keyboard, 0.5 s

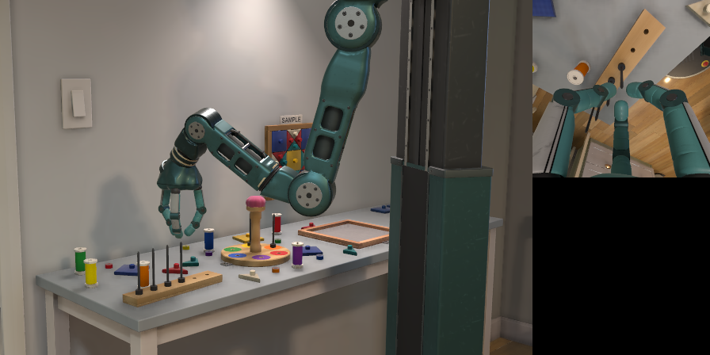R -186 345 1537, 0 100 0, 80 0 -60, 16, tips 0 -16 152, 14 8 153, -14 8 152. Base. Camera 481, 0 15 99, 100 -1 0

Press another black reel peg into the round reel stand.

> f32 w1 x1
